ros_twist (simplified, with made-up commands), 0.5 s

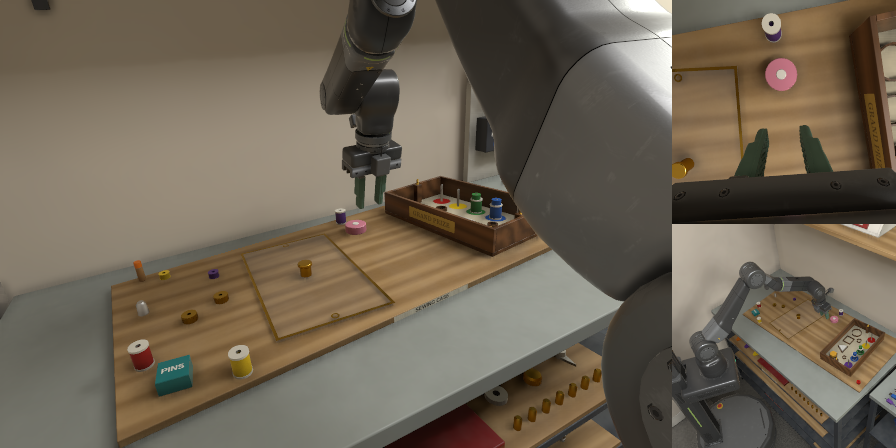R 746 129 113, 21 9 -97, 42 -91 1, 34. Base. Camera -32 171 381, 93 4 -38, 1 -100 -9

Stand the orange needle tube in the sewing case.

twist: {linear: {x: -0.051, y: 0.256, z: -0.006}, angular: {x: 0.04, y: -0.08, z: 0.00}}
gripper: {position: 0.034}
cmd_vel: {linear: {x: 0.000, y: 0.000}, angular: {z: 0.000}}
